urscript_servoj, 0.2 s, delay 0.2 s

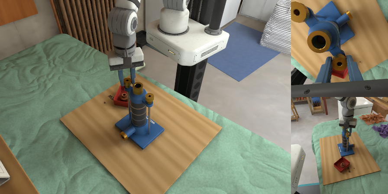R joints -28 28 108 0 44 -39, 508 235 1033, 0 0 -100, 92 -40 0, 28. Torso joints 591. Camera 814 734 1538, -43 -56 -71, -79 61 0
servoj([-0.4817, 0.4882, 1.8861, 0.0018, 0.7639, -0.6821])
rq_move(190)
set_torso([0.591])

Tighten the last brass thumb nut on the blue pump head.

servoj([-0.4840, 0.4876, 1.8882, -0.0012, 0.7646, 0.1588])
rq_move(255)
